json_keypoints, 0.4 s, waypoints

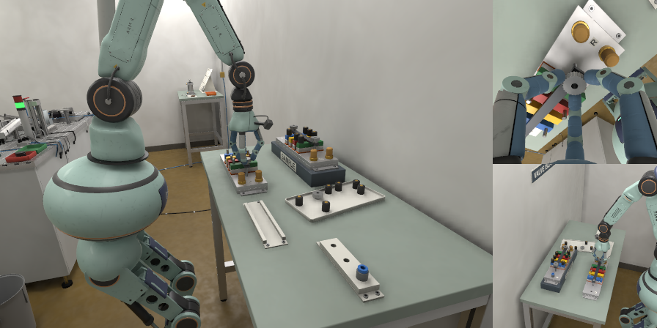R 322 -49 88, 1 -1 -100, -99 -13 -1, 28, tips 0 -22 146, 18 11 147, -19 11 146. Base. Camera 125 -886 390, 22 91 -35, 97 -25 -4
{"arm": {"points": [321.5, -47.9, 207.5, 346.0, -46.3, 87.6, 298.7, -52.3, 87.4], "thumb": [0.0, -22.0, 146.2], "index": [18.1, 11.2, 146.5], "middle": [-19.2, 11.2, 146.5]}, "base": [0.0, 0.0, 0.000]}

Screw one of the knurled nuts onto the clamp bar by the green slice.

{"arm": {"points": [323.2, -48.7, 205.0, 345.6, -34.1, 85.0, 301.4, -64.4, 85.0], "thumb": [0.0, -24.9, 146.2], "index": [20.8, 12.3, 146.6], "middle": [-21.5, 12.5, 146.4]}, "base": [0.0, -0.1, 0.000]}
